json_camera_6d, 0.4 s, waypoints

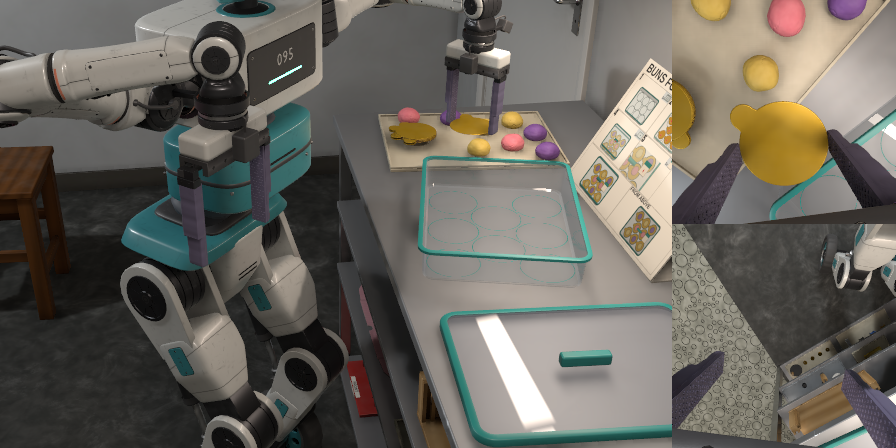R -144 13 1255, 0 87 49, 53 -42 74, 128. L 292 -219 1971, -1 87 50, 78 32 -54, 93. Base. Camera 901, 0 -87 -49
{"right": {"position": [-0.144, 0.013, 1.255], "rotation": [-0.850, -0.258, 0.458, 0.526, -0.419, 0.740], "gripper": 0.128}, "left": {"position": [0.292, -0.219, 1.971], "rotation": [0.621, -0.388, 0.681, 0.784, 0.315, -0.535], "gripper": 0.093}, "base": [0.000, 0.000, 0.000]}

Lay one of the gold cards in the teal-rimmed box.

{"right": {"position": [-0.144, 0.013, 1.255], "rotation": [-0.850, -0.259, 0.458, 0.526, -0.420, 0.739], "gripper": 0.128}, "left": {"position": [0.388, -0.148, 1.855], "rotation": [0.793, -0.301, 0.530, 0.610, 0.393, -0.689], "gripper": 0.090}, "base": [0.000, 0.000, 0.000]}
